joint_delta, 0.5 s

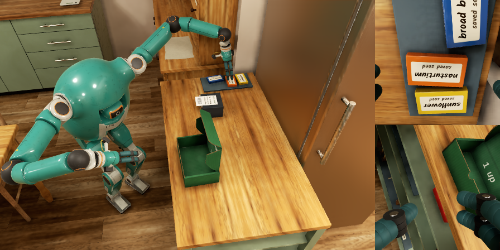R joints 73 83 -22 104 125 -73 2, 503 -190 1013, 10 75 -65, 75 37 55, 40, tips 0 -30 145, 12 28 147, -12 28 147. L joints 73 119 -56 83 110 -79 -57, 418 645 946, 10 10 -99, -70 72 0, 118, tips 0 68 145, 12 -67 146, -12 -67 147. Torso joints 375. Base. Camera 1144 -567 1898, -47 53 -71, 77 64 -3

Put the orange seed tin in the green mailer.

R500500500500500500500499t500500500i500500500m500501500 L469442473452488558486499t500500500i500500500m500500500 B500500500
